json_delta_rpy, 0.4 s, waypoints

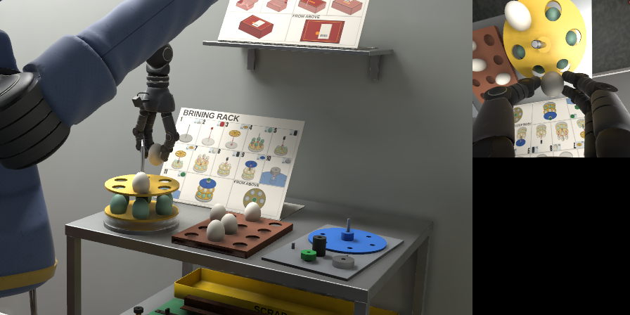R 605 263 987, 0 0 -100, -22 98 0, 37, tips 0 -30 177, 15 29 178, -15 30 178. Base. Camera -305 -1405 1358, 56 80 -20, 82 -57 4

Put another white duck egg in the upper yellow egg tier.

{"arm": {"position": {"x": -24.4, "y": 21.0, "z": -8.5}, "rotation": {"roll": 0.4, "pitch": -0.2, "yaw": 1.6}, "grip": 0.15, "thumb": {"thumb_x": 0.0, "thumb_y": 5.8, "thumb_z": -1.3}, "index": {"index_x": 0.0, "index_y": -4.7, "index_z": -1.0}, "middle": {"middle_x": 0.0, "middle_y": -4.1, "middle_z": -1.0}}}
